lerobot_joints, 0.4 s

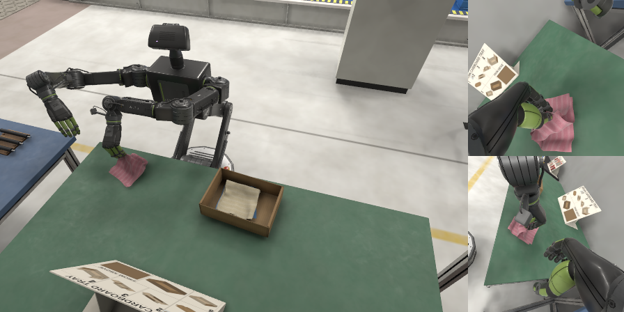R joints 101 59 -67 83 112 -90 -29, 490 -296 180, 0 0 -100, 49 87 0, 59, tips 15 10 125, 21 84 125, 4 84 126, -12 85 121, -27 87 109. L joints 104 -6 -89 78 67 -97 82, 497 -104 80, -1 15 -99, -100 -7 0, 0, tips 13 -40 125, 20 -52 126, 4 -51 126, -12 -47 122, -28 -49 109. Torso joints 242. Base. Camera 1189 666 1014, -65 -22 -73, -30 95 -2
{"right_j1.pos": 100.6, "right_j2.pos": 58.7, "right_j3.pos": -67.5, "right_j4.pos": 82.6, "right_j5.pos": 111.8, "right_j6.pos": -90.0, "right_j7.pos": -29.2, "right_grip.pos": 62, "right_thumb_x.pos": 15.4, "right_thumb_y.pos": 9.7, "right_thumb_z.pos": 124.7, "right_index_x.pos": 20.8, "right_index_y.pos": 83.9, "right_index_z.pos": 125.5, "right_middle_x.pos": 4.4, "right_middle_y.pos": 84.0, "right_middle_z.pos": 125.7, "right_ring_x.pos": -12.1, "right_ring_y.pos": 85.0, "right_ring_z.pos": 121.4, "right_little_x.pos": -27.3, "right_little_y.pos": 86.9, "right_little_z.pos": 109.4, "left_j1.pos": 104.5, "left_j2.pos": -5.9, "left_j3.pos": -89.0, "left_j4.pos": 78.0, "left_j5.pos": 66.5, "left_j6.pos": -97.5, "left_j7.pos": 81.8, "left_grip.pos": 0, "left_thumb_x.pos": 13.4, "left_thumb_y.pos": -40.0, "left_thumb_z.pos": 124.9, "left_index_x.pos": 20.3, "left_index_y.pos": -52.0, "left_index_z.pos": 125.9, "left_middle_x.pos": 4.1, "left_middle_y.pos": -50.9, "left_middle_z.pos": 125.9, "left_ring_x.pos": -12.5, "left_ring_y.pos": -46.9, "left_ring_z.pos": 122.0, "left_little_x.pos": -27.8, "left_little_y.pos": -48.9, "left_little_z.pos": 109.4, "t1.pos": 241.9, "forward.pos": 0.0, "left.pos": 0.0, "turn_left.pos": 0.0}

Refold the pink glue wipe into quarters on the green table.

{"right_j1.pos": 100.8, "right_j2.pos": 58.6, "right_j3.pos": -67.5, "right_j4.pos": 82.4, "right_j5.pos": 111.8, "right_j6.pos": -90.2, "right_j7.pos": -29.2, "right_grip.pos": 62, "right_thumb_x.pos": 15.5, "right_thumb_y.pos": 9.5, "right_thumb_z.pos": 124.7, "right_index_x.pos": 20.8, "right_index_y.pos": 84.1, "right_index_z.pos": 125.5, "right_middle_x.pos": 4.5, "right_middle_y.pos": 84.2, "right_middle_z.pos": 125.7, "right_ring_x.pos": -12.1, "right_ring_y.pos": 85.2, "right_ring_z.pos": 121.4, "right_little_x.pos": -27.3, "right_little_y.pos": 86.8, "right_little_z.pos": 109.4, "left_j1.pos": 106.8, "left_j2.pos": 3.8, "left_j3.pos": -85.3, "left_j4.pos": 85.6, "left_j5.pos": 69.2, "left_j6.pos": -94.9, "left_j7.pos": 81.6, "left_grip.pos": 0, "left_thumb_x.pos": 16.1, "left_thumb_y.pos": -57.8, "left_thumb_z.pos": 118.3, "left_index_x.pos": 19.6, "left_index_y.pos": -39.7, "left_index_z.pos": 120.9, "left_middle_x.pos": 4.0, "left_middle_y.pos": -46.4, "left_middle_z.pos": 123.4, "left_ring_x.pos": -12.5, "left_ring_y.pos": -46.8, "left_ring_z.pos": 122.0, "left_little_x.pos": -27.7, "left_little_y.pos": -48.8, "left_little_z.pos": 109.4, "t1.pos": 240.7, "forward.pos": 0.0, "left.pos": 0.0, "turn_left.pos": 0.0}
